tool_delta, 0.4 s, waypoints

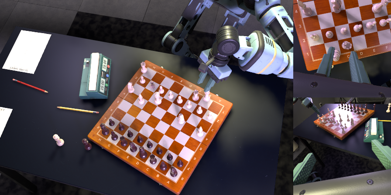R -228 968 1119, 28 39 -88, -95 -1 -31, 110. L 110 1103 640, -31 93 -20, -52 1 85, 30. Base. Camera 1232, -7 88 47, 100 8 0

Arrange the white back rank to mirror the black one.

R500500500 L488491500503500493500 B500500500
